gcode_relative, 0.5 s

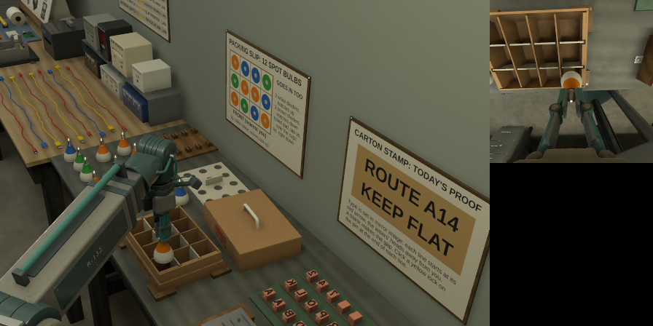R 530 -47 972, 0 0 -100, -64 -77 0, 12. Base. Camera -489 -583 1868, 81 26 -52, 32 -95 2

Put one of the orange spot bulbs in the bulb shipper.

G91 G1 X0.2 Y-0.1 Z-52.2 A0.0 B0.0 C0.0 S0.0
